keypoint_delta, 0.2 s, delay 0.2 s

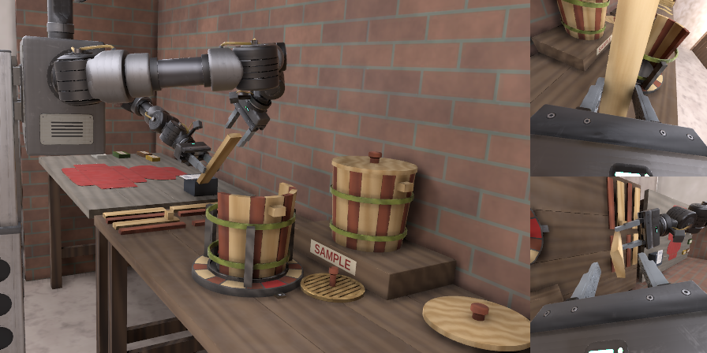R -78 181 1528, -47 76 44, -56 -65 52, 64. L -160 304 1608, 67 41 -63, -69 0 -73, 47. Base. Camera 1311, 1 20 98, 100 -6 0

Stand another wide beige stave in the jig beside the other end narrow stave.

R492514509465459533536541467 L500500500507500507494500493 B500500500
